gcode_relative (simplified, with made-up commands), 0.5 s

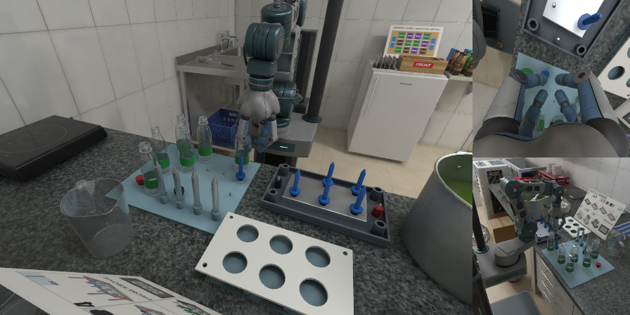R 426 52 158, -1 -4 -100, 93 -37 0, 28, tips 0 -23 157, 23 0 157, 0 24 158, -23 0 158. Base. Camera 978 228 484, -77 -32 -55, -39 92 1

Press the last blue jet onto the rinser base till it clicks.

G91 G1 X-7.1 Y-33.7 Z-32.0 A-0.5 B3.0 C-5.2 S27.7
